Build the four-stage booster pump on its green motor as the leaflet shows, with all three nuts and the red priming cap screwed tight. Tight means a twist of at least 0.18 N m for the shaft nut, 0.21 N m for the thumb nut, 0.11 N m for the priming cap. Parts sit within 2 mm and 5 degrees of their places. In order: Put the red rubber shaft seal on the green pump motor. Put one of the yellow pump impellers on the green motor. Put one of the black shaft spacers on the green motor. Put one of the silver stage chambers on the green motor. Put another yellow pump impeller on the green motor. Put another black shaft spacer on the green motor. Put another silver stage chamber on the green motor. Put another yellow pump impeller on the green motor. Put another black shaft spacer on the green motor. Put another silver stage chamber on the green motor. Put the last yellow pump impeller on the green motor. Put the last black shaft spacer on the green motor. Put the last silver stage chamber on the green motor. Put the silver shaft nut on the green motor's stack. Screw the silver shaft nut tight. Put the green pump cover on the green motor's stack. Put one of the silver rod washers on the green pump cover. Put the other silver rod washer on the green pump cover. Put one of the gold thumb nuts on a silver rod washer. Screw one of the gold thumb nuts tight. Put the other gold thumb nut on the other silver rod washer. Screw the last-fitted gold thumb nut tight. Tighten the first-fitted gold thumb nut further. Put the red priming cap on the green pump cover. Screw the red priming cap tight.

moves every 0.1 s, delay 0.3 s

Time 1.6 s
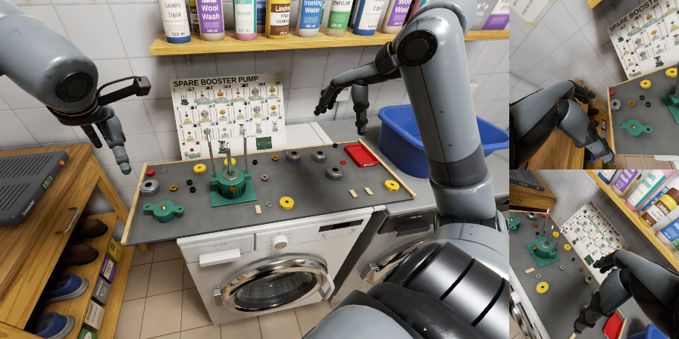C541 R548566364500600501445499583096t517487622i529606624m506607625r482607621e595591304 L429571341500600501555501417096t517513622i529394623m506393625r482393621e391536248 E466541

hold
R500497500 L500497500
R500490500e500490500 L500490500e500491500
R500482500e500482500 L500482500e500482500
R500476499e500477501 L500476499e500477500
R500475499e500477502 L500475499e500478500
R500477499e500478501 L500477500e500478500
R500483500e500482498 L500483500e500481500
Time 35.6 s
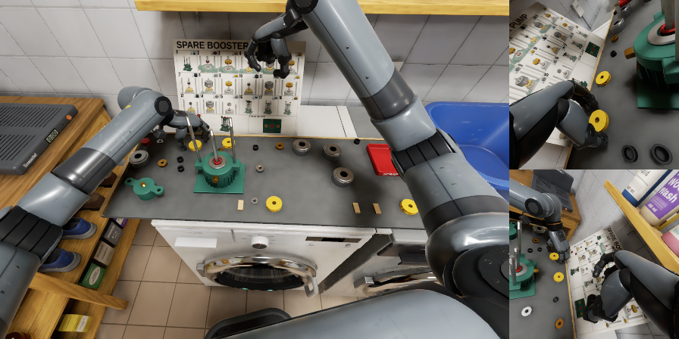C551 R507572378500600500427500568020t517521608i526571609m506544574r487540566e576579314 L448632380496600504423499436054t517489624i527418625m506418624r487460567e405589280 E488552

hold
hold
L500501500t500496500i500503500m500503500
R500500500 L500500500t500494500i500505500m500505500
hold
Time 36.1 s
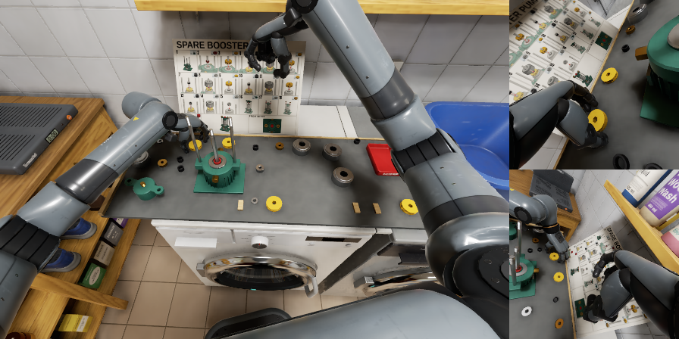C551 R507572378500600500427500568020t517521608i526571609m506544574r487540566e576579314 L448634381496600504435501424054t517489624i527418625m506418624r487460567e404591277 E488552

Lt500495500i500505500m500505500
Lt500496500i500505500m500505500
Lt500496500i500505500m500505500
Lt500496500i500505500m500505500
Lt500495500i500505500m500505500
Lt500500499i500505500m500499500
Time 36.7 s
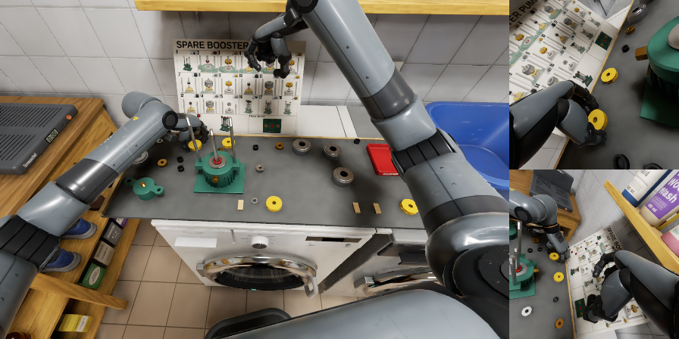C551 R507572378500600500427500568020t517521608i526571609m506544574r487540566e576579314 L449634380496600504435500424042t517483624i526424625m506425624r487460567e404591277 E488552

L500500500t500498500i500501500m500501500
Lt500492499i500503499m500504499r500500499
L499497499t501485498i500506499m500507498r500500497
L500488499500499500500t501482496i499508498m500508497
L500478500500498500500r500500497
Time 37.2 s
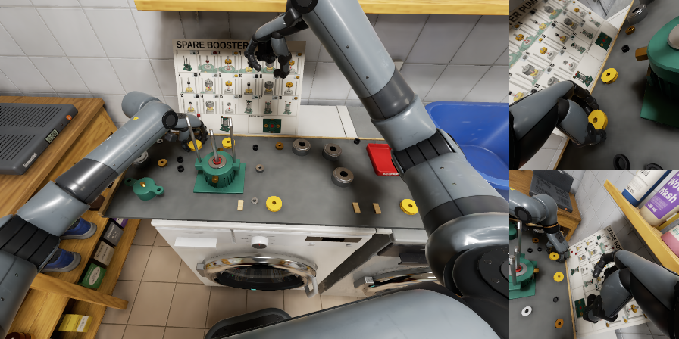C551 R507572378500600500427500568020t517521608i526571609m506544574r487540566e576579314 L449634380496600504435500424038t517483624i526428625m506427625r487460567e404591277 E488552

L501467499499496500500i499509498m500509497r500500497
L502460498499494499500m500509498r500500497
L504453496500492500500r500500497
L506450493500490500500
L508448490500488500500t502483497r500500497
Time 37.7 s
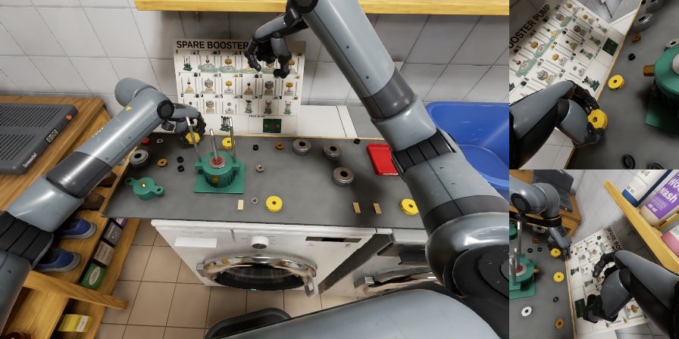C551 R507572378500600500427500568020t517521608i526571609m506544574r487540566e576579314 L449623380496600503438500421035t516480623i526429625m506428624r487460563e403589278 E488552

L509449487500488500500
L513452483500488500500
L516455479499487500500r500499498
L520459474499487501500
L523464469499488501500
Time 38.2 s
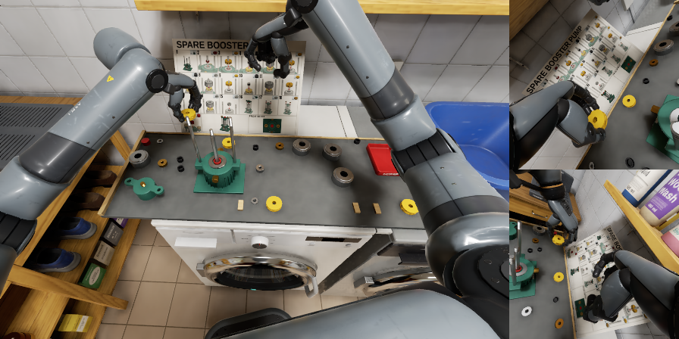C551 R507572378500600500427500568020t517521608i526571609m506544574r487540566e576579314 L453595375495600503455501410035t516481623i526429624m506428625r487460559e400582280 E488552

L527473464500489500500r500498499e503491506
L529483461500490500500
L527496464499491500500
L523508470499493500500
L514516481499496501500
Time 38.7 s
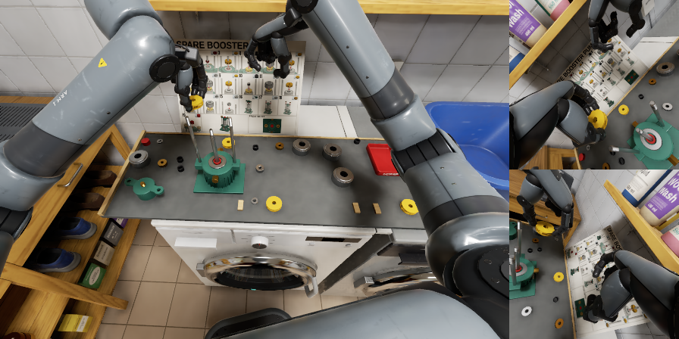C551 R507572378500600500427500568020t517521608i526571609m506544574r487540566e576579314 L465577358495600502477501403035t516481623i526429624m506428625r486458556e401576283 E488552

L507518491499498500500
L503511497
hold
hold
L500500500
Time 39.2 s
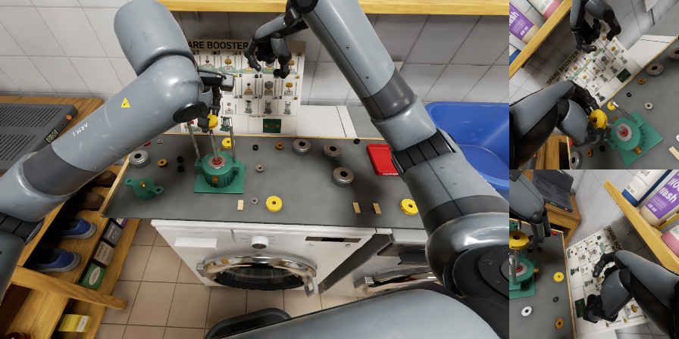C551 R507572378500600500427500568020t517521608i526571609m506544574r487540566e576579314 L473582347494600501487500401035t516481623i526429624m506429625r486457556e403579284 E488552

L500501500
L500503500500500501500
L500505500500499501500
L501506501
L501507501500499501500
L500507500
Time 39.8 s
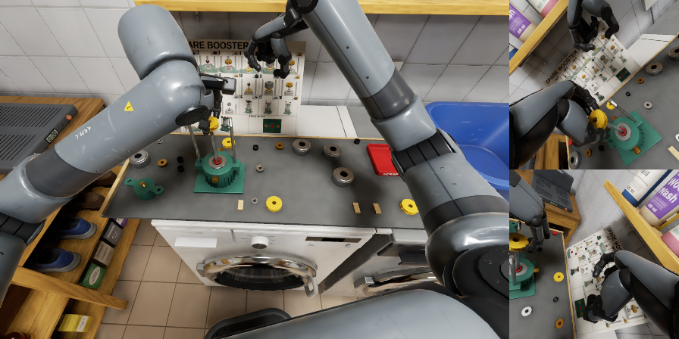C551 R507572378500600500427500568020t517521608i526571609m506544574r487540566e576579314 L473583347494600501487500401035t516481623i526429624m506429625r486457556e404580283 E488552

L500507499
L500510499
L500512500
L500513500500500501500
L501515500t503483497m500509497
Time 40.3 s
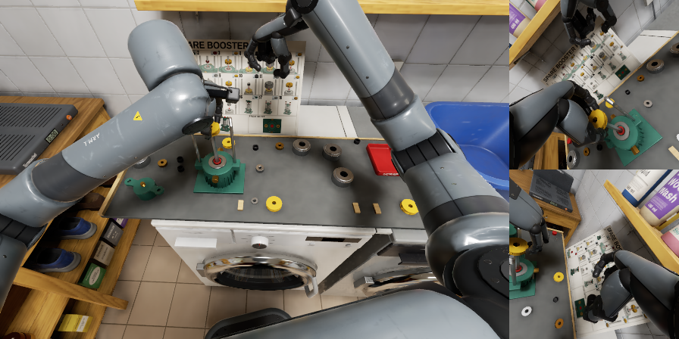C551 R507572378500600500427500568020t517521608i526571609m506544574r487540566e576579314 L473587347493600501488500401035t516481623i526429624m506429625r486457556e404581283 E488552

L501525500500500502500
L500533499
L500532499501500501500
L500525500
L500517500500500500500
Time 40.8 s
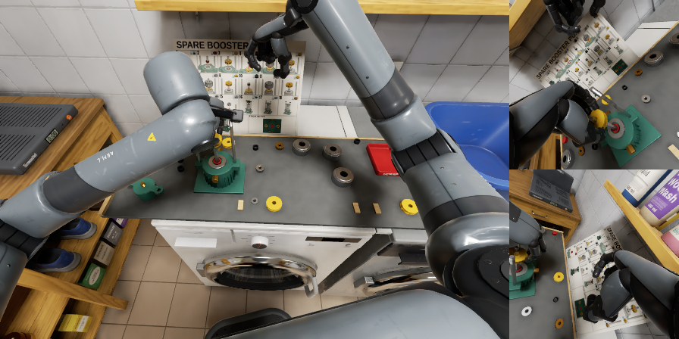C551 R507572378500600500427500568020t517521608i526571609m506544574r487540566e576579314 L473598347490600501488500401035t517481624i526429624m506429624r486457556e403585281 E488552

L500511500
L500508500
L500506500
hold
hold
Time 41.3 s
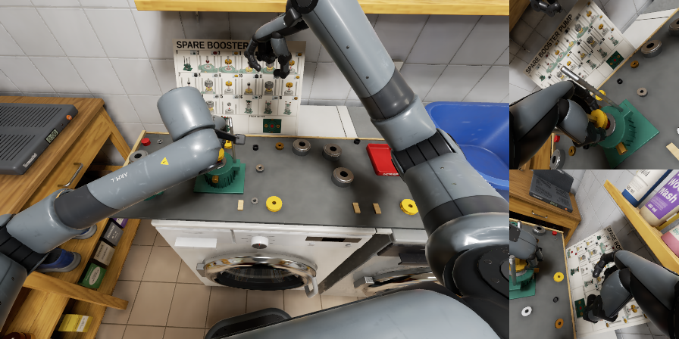C551 R507572378500600500427500568020t517521608i526571609m506544574r487540566e576579314 L473608348490599501488500401035t518481624i526429624m506429624r486457556e402590277 E488552

L500500499
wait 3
Lt500491499i500504499m500504499
Lt500501500i500501500m500501500
Li500499500m500499500
Lt500501500i500498500m500498500
Lt500501500i500498500m500498500
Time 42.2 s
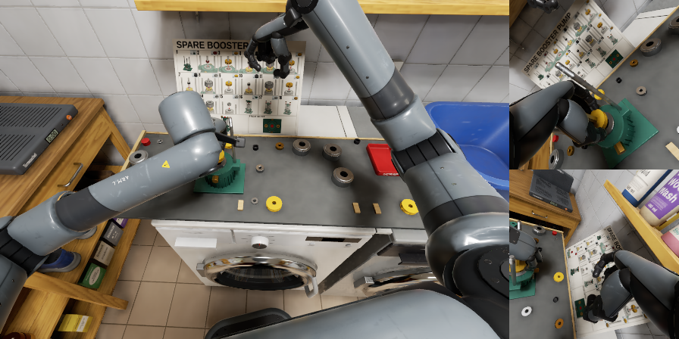C551 R507572378500600500427500568020t517521608i526571609m506544574r487540566e576579314 L473610347490599501488500401035t518481624i526429624m506429624r486457556e402590276 E488552

Lt500502500i500497500m500497500
Lt500506500i501493500m500492500r500502504
Lt500505500m500493500r500503506
Lt500503500r500502507
Li500498500r500501506
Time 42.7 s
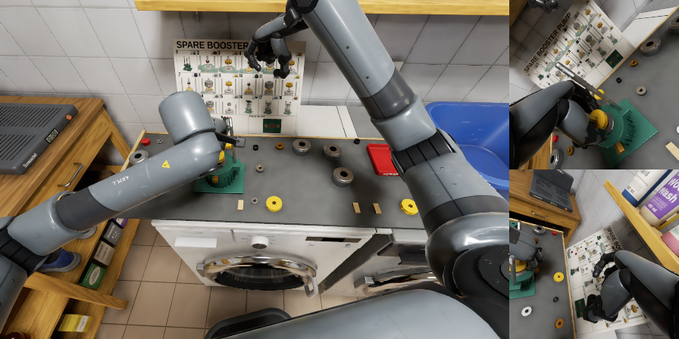C551 R507572378500600500427500568020t517521608i526571609m506544574r487540566e576579314 L473609347490599501488500401041t517483624i526426625m506426625r486457556e402590276 E488552

Lr500500504
Lr500500503
L500493500
L500481500
L500469500e501486510
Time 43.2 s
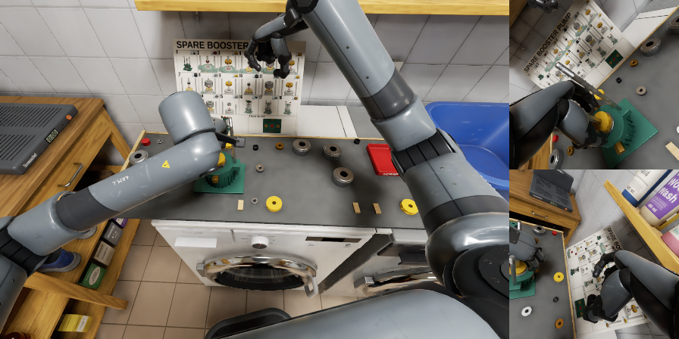C551 R507572378500600500427500568020t517521608i526571609m506544574r487540566e576579314 L473609347490599501488500401052t517488624i527419625m506419625r487460565e402590276 E488552

L500459500e501481513
L496457501499502499500
L488460503499506499500
L477476505499511499500
L468498507500514499500
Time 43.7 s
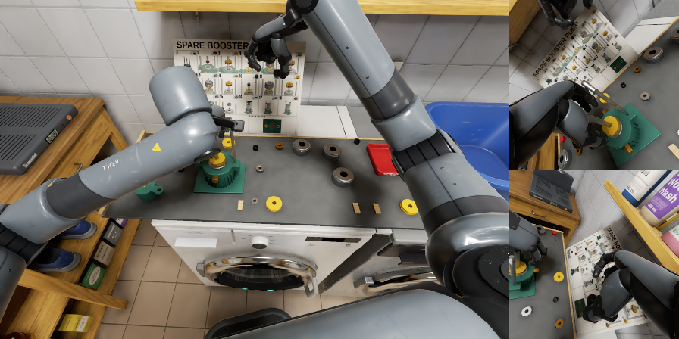C551 R507572378500600500427500568020t517521608i526571609m506544574r487540566e576579314 L473597347490599501488500401052t517488624i527419625m506419625r487460566e403585280 E488552

L465515508500516498500
L468522507499517498500
L473524506499517499500
L477526506499517499500
L479527505499517499500
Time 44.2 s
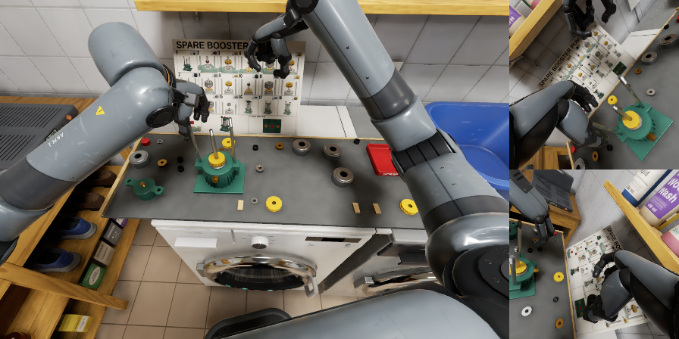C551 R507572378500600500427500568020t517521608i526571609m506544574r487540566e576579314 L461590350493600502468500405052t517488624i527419625m506419625r487460566e394583274 E488552

L480528505500517498500
L482530504500517498500
L484532504499517499500
L487535503499517499500
L490537502499516499500
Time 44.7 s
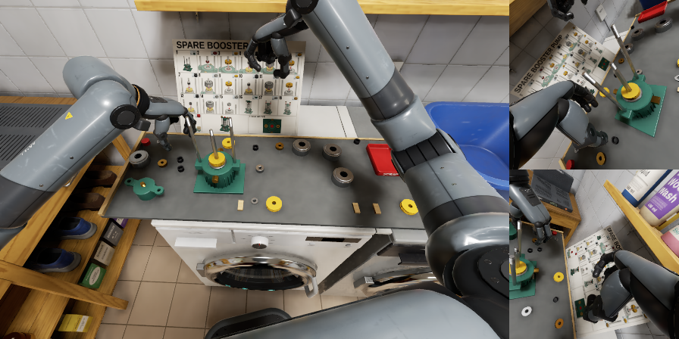C551 R507572378500600500427500568020t517521608i526571609m506544574r487540566e576579314 L448604354496600502439499421052t517488624i527419625m506419625r487460566e388586264 E488552

L493534502500513499500
L496528501500510499500
L498519500500506500500
L500509499
hold
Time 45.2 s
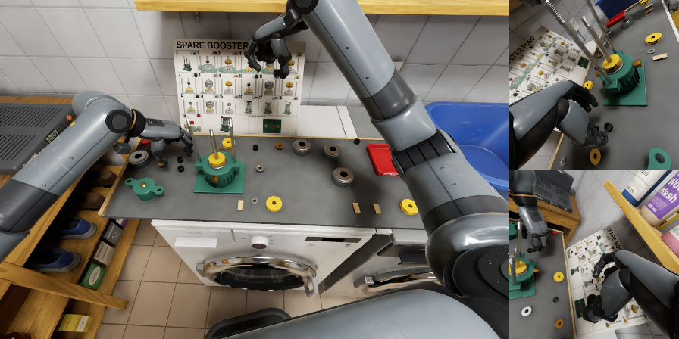C551 R507572378500600500427500568020t517521608i526571609m506544574r487540566e576579314 L442622355499600502418500443052t517488624i527419625m506419625r487460566e389590261 E488552

L500499500
hold
L500502501t500494500i499506500m500506500
L499508500t500489500i499510500m500511500
L499512500t500495500i500502500m500502500
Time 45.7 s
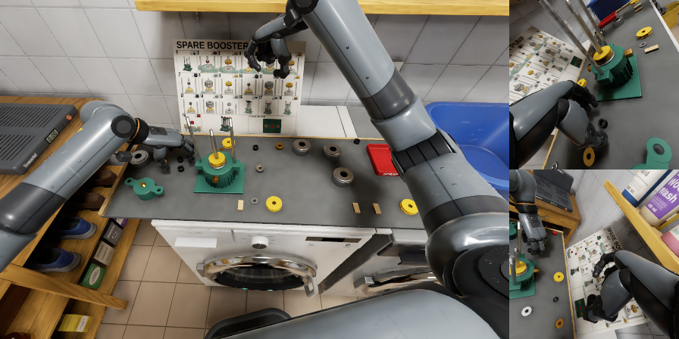C551 R507572378500600500427500568020t517521608i526571609m506544574r487540566e576579314 L441628355499600502415500447052t517488624i527419625m506419625r487460566e390591261 E488552

L500512500t499500500i500501500m500501500
L501510500t500497500i500503500m500503500
L500508500t500496499i500504500m500505499
L500505500t501490498i500506499m500506498r500500497
Lt500499500i500501500m500501500r500500501
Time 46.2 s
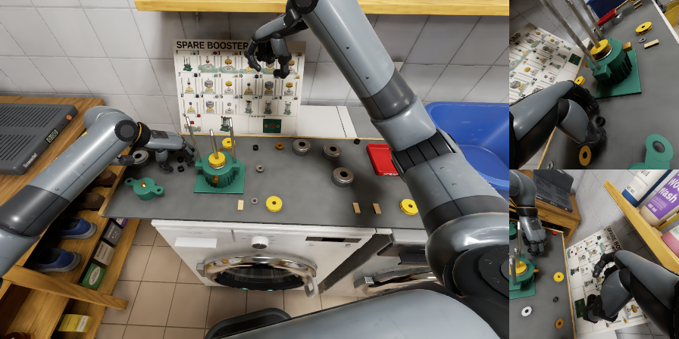C551 R507572378500600500427500568020t517521608i526571609m506544574r487540566e576579314 L441632355499600502415500447040t517481624i526424625m506424625r487460566e390593261 E488552

Lt500496500i500502500m500502500r500500499
Lt500492498i500505499m500504499r500500498
Lt499502500i500499500m500499500r500500501
Lt500499501i500504501m500504501
L499498500t500501502i500502501
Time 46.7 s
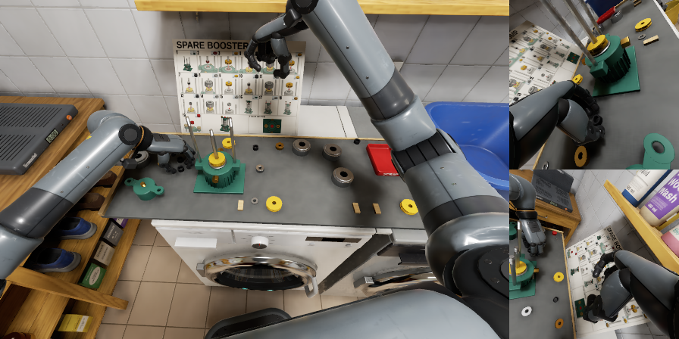C551 R507572378500600500427500568020t517521608i526571609m506544574r487540566e576579314 L441634356499600502415500447029t517476623i526430624m506430624r487460566e391593261 E488552

Li500504500
L500499500t500495500i499507500m500505500
Lt500494500m500506500
Li499505500m500506500
Lt500495500i499507500m500506500
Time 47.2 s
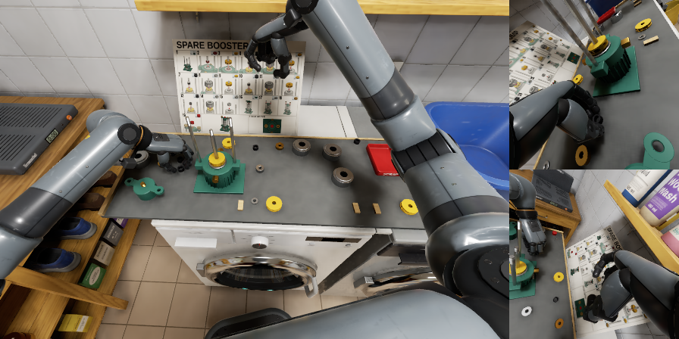C551 R507572378500600500427500568020t517521608i526571609m506544574r487540566e576579314 L441634356499600502415500447021t517472624i525434625m506435625r487460567e391593260 E488552

Lt500500499i500502499m500503499
Lt501493498i500504498m500503498r500500499
Lt501486495i500506497m500504497r500500497
Lt502481494i499508497m500506497
L500499500r500500497
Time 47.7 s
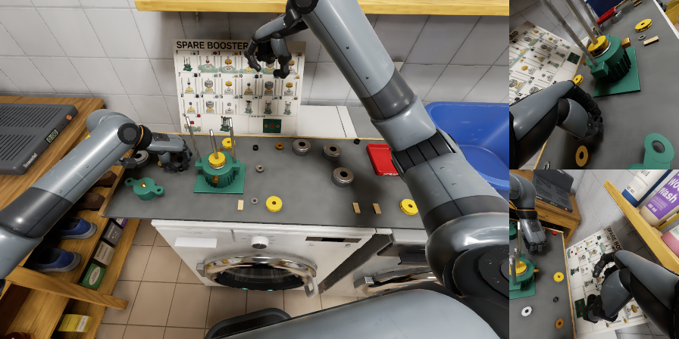C551 R507572378500600500427500568020t517521608i526571609m506544574r487540566e576579314 L441634356499600502415500447011t517469624i525441626m506441625r487460567e391593261 E488552

L500493500t502484495r500500497
L500484500500499500500i499509497m500507497r500500497
L501475499499497500500t502485495r500500497
L501467499499494500500
L502461500500491500500r500500497
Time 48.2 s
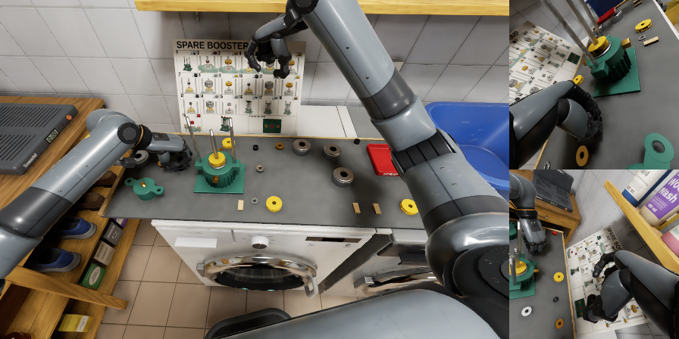C551 R507572378500600500427500568020t517521608i526571609m506544574r487540566e576579314 L441632356499600502415500447009t516466623i525441625m506441624r487460563e390593261 E488552

L504456499500489500500
L506452499500487500500
L507451498500486500500r500499498
L509452498500486500500
L512453497499485500500
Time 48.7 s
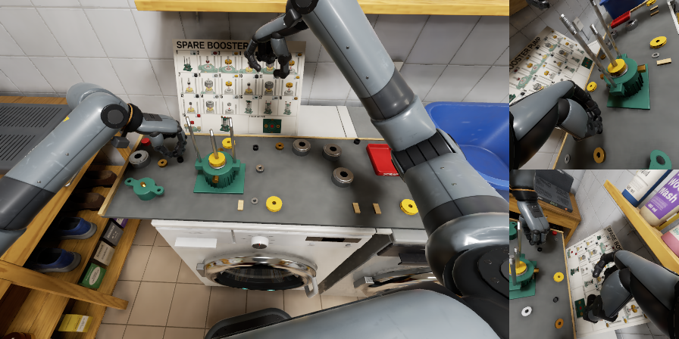C551 R507572378500600500427500568020t517521608i526571609m506544574r487540566e576579314 L442614355499600501423500436009t516466623i525441625m506442624r487460559e388588262 E488552

L515454496500485500500r500498499
L519455495500485500500
L525458494500485500500
L531462492500485500500
L536475490500486500500
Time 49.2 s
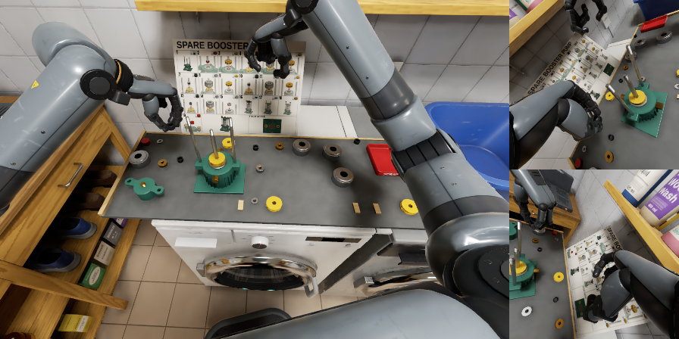C551 R507572378500600500427500568020t517521608i526571609m506544574r487540566e576579314 L448588354499600501443500418008t516466623i525441625m506442624r487458557e388579268 E488552

L541491489500487500500
L537508491500489500500
L526521494500491500500
L514525496500494500500
L505522498500496500500
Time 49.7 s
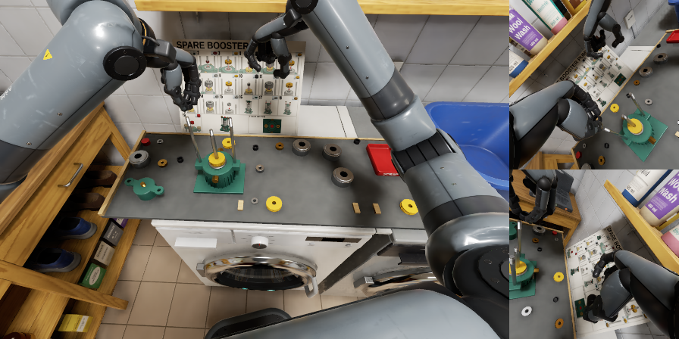C551 R507572378500600500427500568020t517521608i526571609m506544574r487540566e576579314 L465572349499600500468500405008t516466623i525441625m506442624r486457556e395572280 E488552

L501515499
L500507499
hold
hold
hold
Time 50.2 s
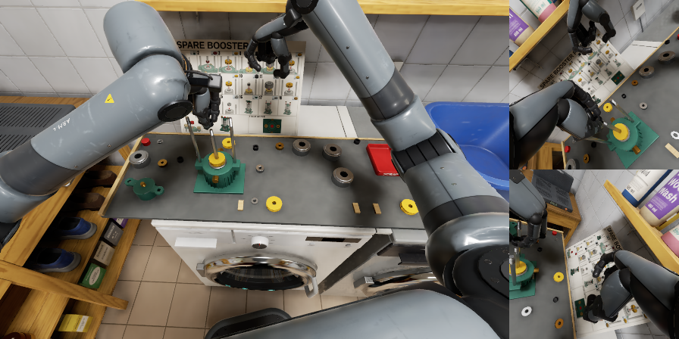C551 R507572378500600500427500568020t517521608i526571609m506544574r487540566e577579314 L473583347498600500478500402008t516466623i525441625m506442624r486457556e399576281 E488552

L501503500
L501506500501499499500
L501507500
L500508499
L501512499500500502500
L501518500500500503500
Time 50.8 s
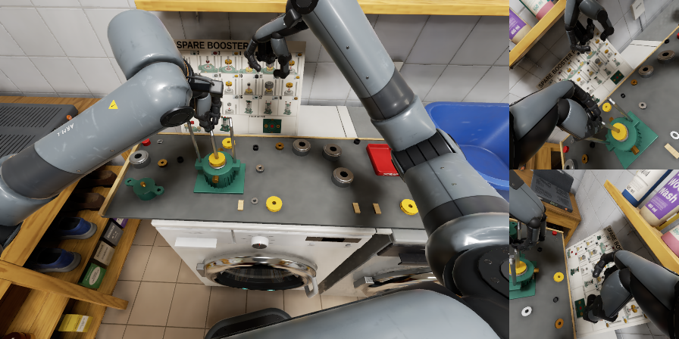C551 R507572378500600500427500568020t517521608i526571609m506544574r487540566e576579314 L473584347499600501479501402008t516466623i525441625m506442624r486457556e398577280 E488552

L502527500501501505500
L501534500501501507500t503485495e499506496
L501534499501500505500e499507495
L501530500
L500522500
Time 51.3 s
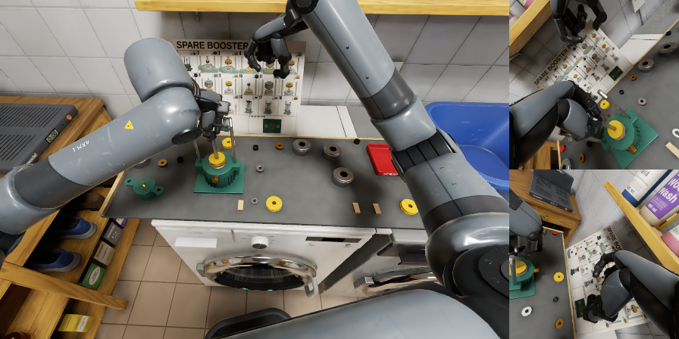C551 R507572378500600500427500568020t517521608i526571609m506544574r487540566e576579314 L473593347495600502479500402008t516466623i525441625m506442624r486457556e398580279 E488552

L500514500
L500509500
L501506500
L500503500
L500502500
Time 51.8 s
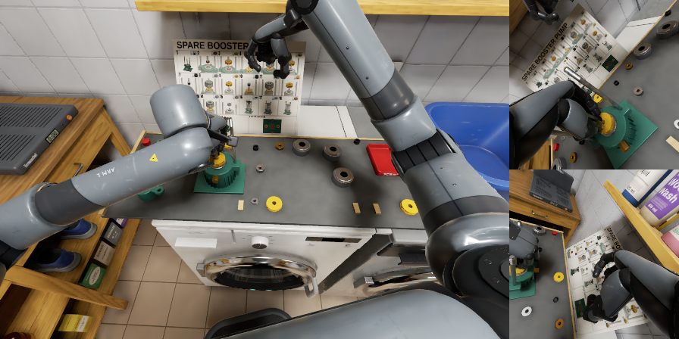C551 R507572378500600500427500568020t517521608i526571609m506544574r487540566e577579314 L473607347490599502479500402008t517467623i525441625m506442624r486457556e398584276 E488552

hold
hold
hold
Lt501492498i500505499m500503499
Lt500501500i500501500m500501500
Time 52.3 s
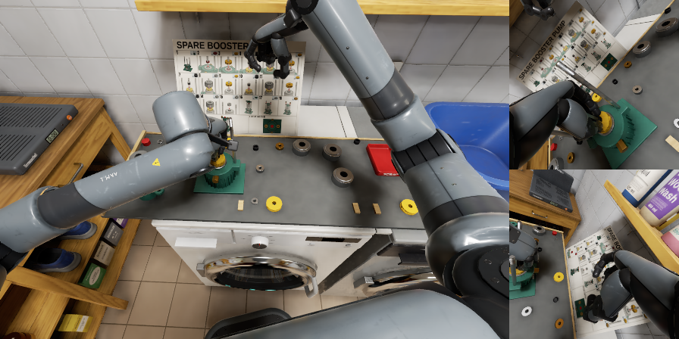C551 R507572378500600500427500568020t517521608i526571609m506544574r487540566e576579314 L473609347490599502479500402008t517467623i525441625m506442624r486457556e398585276 E488552

Li500499500m500499500
Lt500501500i500498500m500498500
Lt500501500i500497500m500497500
Lt500502500i500497500m500497500
Lt500509500i501491500m500490500r500502504
Lt500514500i501487500m500486500r500503506
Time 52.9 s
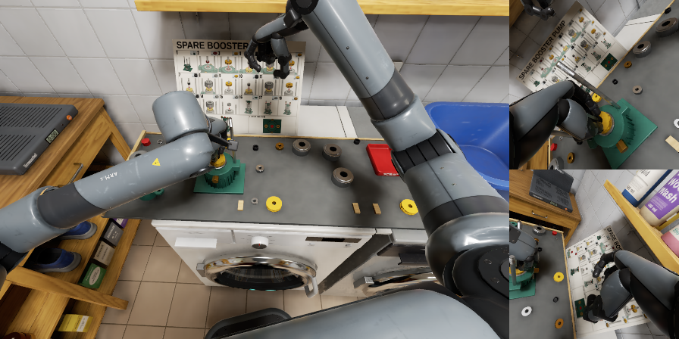C551 R507572378500600500427500568020t517521608i526571609m506544574r487540566e576579314 L473609347490599502479500402012t517469624i525439625m506440625r486457556e398585276 E488552

Lt500517500i502483500m500482500r500502507
Lt500518500i502483500m500482500r500501506
Lt500516500i502484500m500484500r500500505
hold
hold
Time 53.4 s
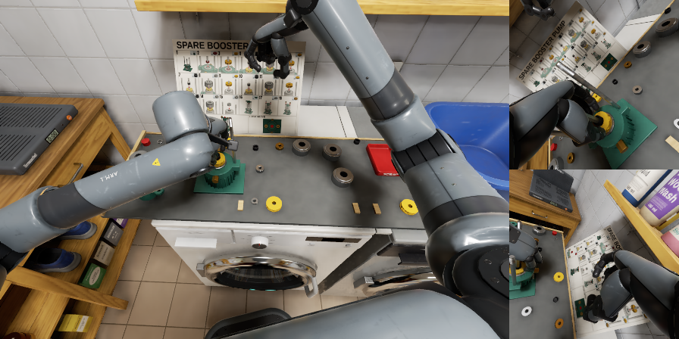C551 R507572378500600500427500568020t517521608i526571609m506544574r487540566e576579314 L473609347490599502479500402040t517482624i526425625m506425625r487460562e398585276 E488552

Lm500498500
hold
L500499500
L500493500
L500482499
L501470499
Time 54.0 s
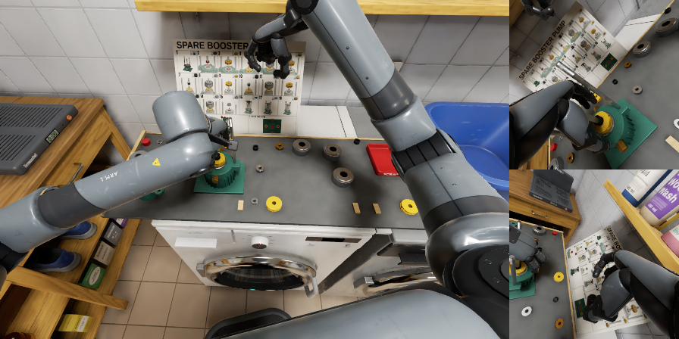C551 R507572378500600500427500568020t517521608i526571609m506544574r487540566e576579314 L473609347490599502479500402072t517498624i528410625m506409625r487460566e398585276 E488552

L500461500
L497456501499501499500
L492455502
L480466505500501500500e491482500
L465486509
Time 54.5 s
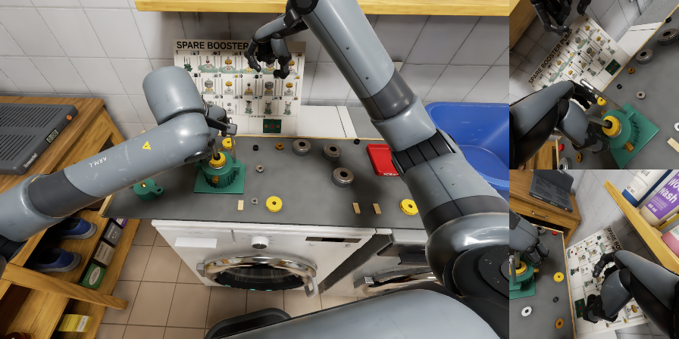C551 R507572378500600500427500568020t517521608i526571609m506544574r487540566e576579314 L473598347490599503479500402072t517498624i528410625m506409625r487460566e398581279 E488552

L455504511500501501500
L453515511500501501500
L455519511500502501500
L457522511500502501500
L458524511501502501500
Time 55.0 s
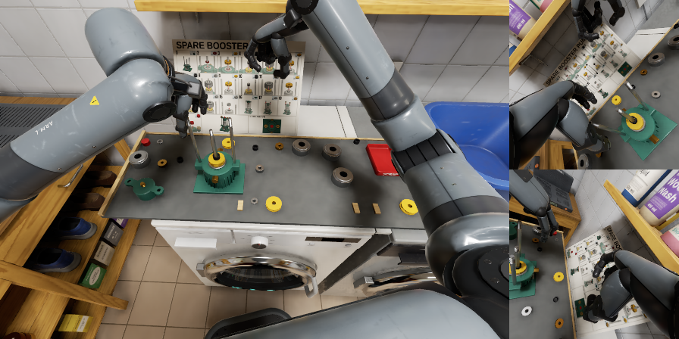C551 R507572378500600500427500568020t517521608i526571609m506544574r487540566e576579314 L460585351491600502476500403072t517498624i528409625m506409625r487460566e392575276 E488552

L459526510
L459527510501501501500
L460528510500502501500
L462529509500502501500
L463530509
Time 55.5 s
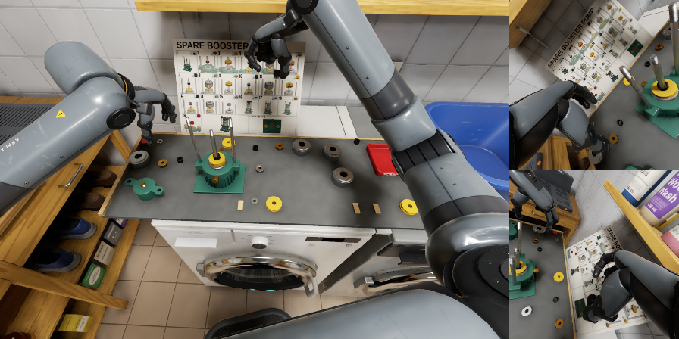C551 R507572378500600500427500568020t517521608i526571609m506544574r487540566e576579314 L436597357489599503473500404072t517498624i528409625m506409625r487460566e383578262 E488552

L465530508501501501500
L470530507501501501500
L477527506
L485523504500501501500
L493515502
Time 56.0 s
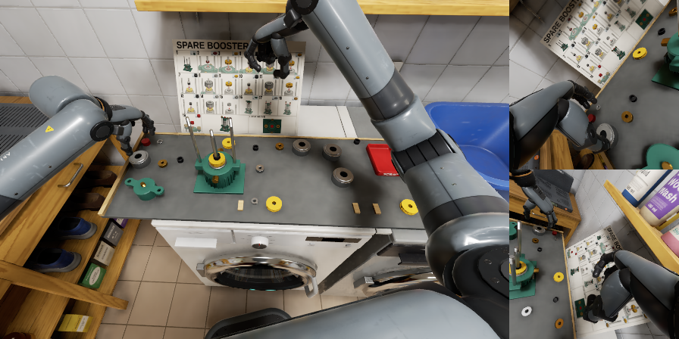C551 R507572378500600500427500568020t517521608i526571609m506544574r487540566e576579314 L415613362488599504470500405072t517498624i528409625m506409625r487460566e381581254 E488552

L498507500
hold
hold
hold
L500506500
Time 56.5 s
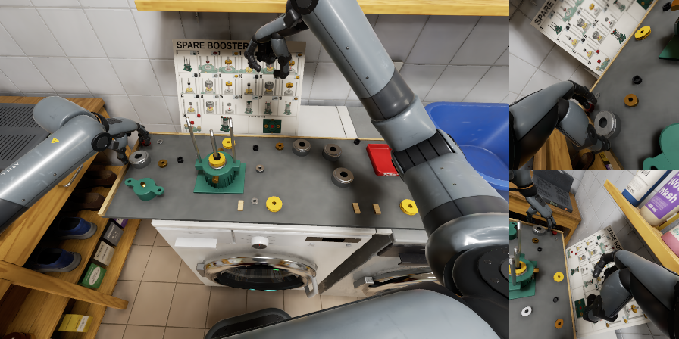C551 R507572378500600500427500568020t517521608i526571609m506544574r487540566e577579314 L408623364487599504469500405072t517498624i528409625m506409625r487460566e381583253 E488552

L499513500501500500500
L499515500
L500513499
L501511499
L500508500
